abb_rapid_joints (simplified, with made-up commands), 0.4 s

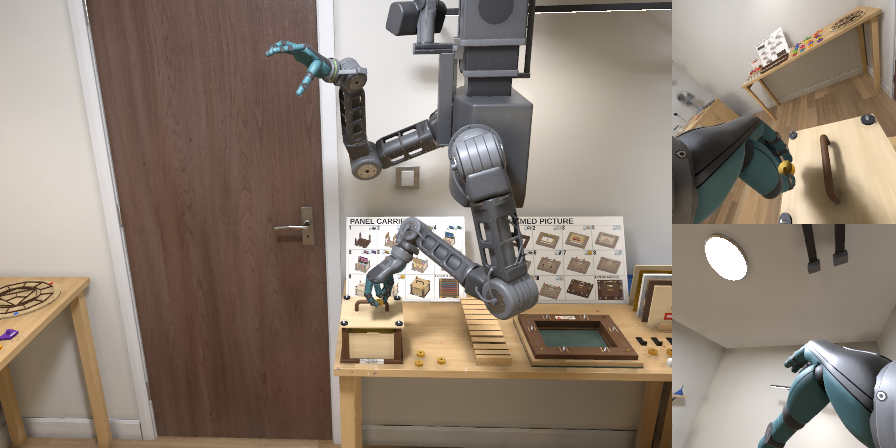R joints 61 7 -34 119 19 -56 50, 503 91 834, 53 77 -34, 48 6 88, 96, tips 15 -12 123, 21 106 124, 4 106 125, -13 107 122. L joints -18 15 -51 125 -42 -94 76, 275 72 189, 1 0 -100, -87 -50 -1, 16, tips 15 -32 124, 24 -63 125, 5 -63 124, -10 -43 56. Torso joints 654. Base. Camera 210 1598 992, 11 -93 -35, -99 -11 -3
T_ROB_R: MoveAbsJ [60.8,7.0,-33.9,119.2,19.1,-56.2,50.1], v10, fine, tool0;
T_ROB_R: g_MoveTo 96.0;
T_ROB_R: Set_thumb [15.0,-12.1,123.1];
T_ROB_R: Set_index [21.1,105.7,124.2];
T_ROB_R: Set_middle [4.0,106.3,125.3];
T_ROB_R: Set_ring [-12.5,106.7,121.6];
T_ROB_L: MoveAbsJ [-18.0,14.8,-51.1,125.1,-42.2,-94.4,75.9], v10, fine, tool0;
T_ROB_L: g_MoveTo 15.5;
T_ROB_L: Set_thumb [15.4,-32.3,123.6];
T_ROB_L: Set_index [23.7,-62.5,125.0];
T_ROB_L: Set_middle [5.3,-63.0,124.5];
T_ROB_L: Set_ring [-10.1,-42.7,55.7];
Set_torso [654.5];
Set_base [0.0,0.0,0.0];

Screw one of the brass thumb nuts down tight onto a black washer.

T_ROB_R: MoveAbsJ [61.0,6.9,-33.8,119.1,19.2,-56.3,50.1], v10, fine, tool0;
T_ROB_R: Set_thumb [14.9,-12.0,123.1];
T_ROB_L: MoveAbsJ [-11.2,8.3,-40.9,115.8,-39.2,-97.0,80.2], v300, fine, tool0;
T_ROB_L: g_MoveTo 0.9;
T_ROB_L: Set_thumb [16.2,-46.1,119.9];
T_ROB_L: Set_index [22.7,-54.5,122.0];
T_ROB_L: Set_middle [5.7,-57.1,122.5];
T_ROB_L: Set_ring [-10.1,-42.2,55.7];
Set_torso [653.4];
Set_base [-0.1,0.0,0.0];
